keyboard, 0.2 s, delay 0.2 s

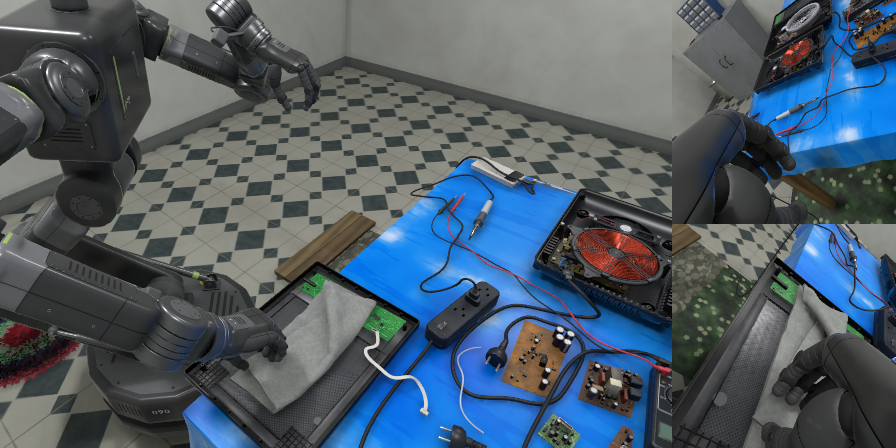R -142 633 427, 4 100 4, 67 -5 74, 24, tips 15 27 124, 21 66 125, 4 66 125, -12 66 122, -27 68 109. L -85 387 887, 16 99 -5, -96 17 24, 28, tips 15 -25 124, 21 -68 125, 4 -68 125, -12 -69 122, -28 -71 109. Camera 667, 0 63 78, 100 0 0

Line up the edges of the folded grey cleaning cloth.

R> f3
